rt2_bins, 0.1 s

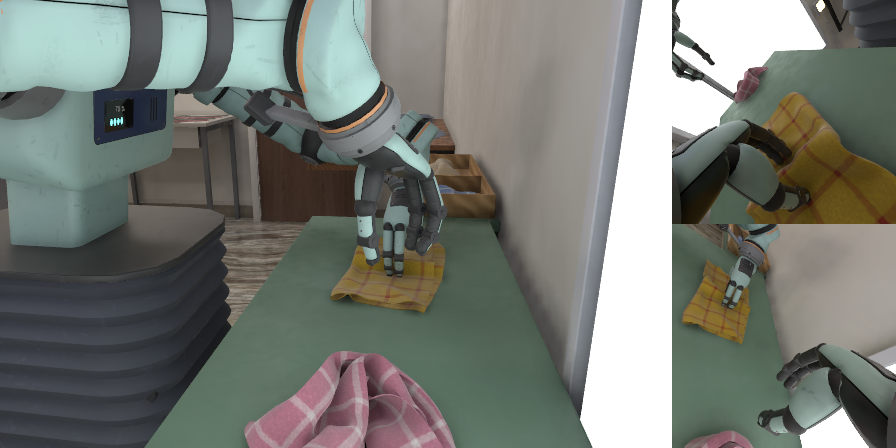R 473 -226 142, -1 0 -100, 70 71 -1, 39, tips 13 14 105, 18 65 105, 4 65 105. L 464 60 13, 0 0 -100, 5 100 0, 38, tips 13 -13 105, 18 -64 105, 3 -64 105. Base. Camera 489 -668 297, -15 95 -29, 99 15 -1

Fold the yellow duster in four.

0 128 128 128 128 128 128 133 128 128 128 128 128 128 128 128 128 128 128 128 128 128 128 201 128 121 126 128 133 127 128 130 127 128 128 128
